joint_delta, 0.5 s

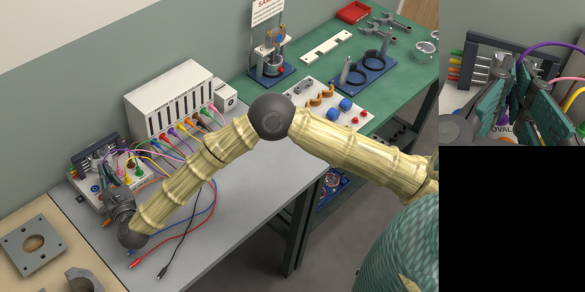R joints 114 -18 40 76 -134 -89 -49, 924 198 91, 92 -40 2, -40 -92 1, 5. Torso joints 471. Camera 131 654 1174, 41 -52 -75, -78 -63 0

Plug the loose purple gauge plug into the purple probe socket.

R505503503505508508494514
